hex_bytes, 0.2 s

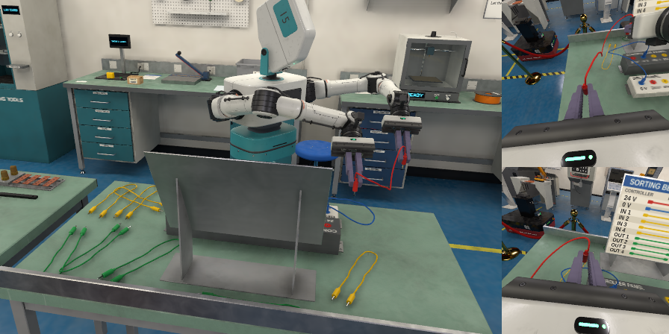R 319 497 1075, -9 43 -90, -99 1 10, 13. L 539 505 1292, -9 61 -79, -99 -1 11, 12. Base. Camera 725, 1 39 92, 100 -3 0

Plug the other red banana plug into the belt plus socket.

7FE8017FC800800800FF3800800800800800800FFF64E807748
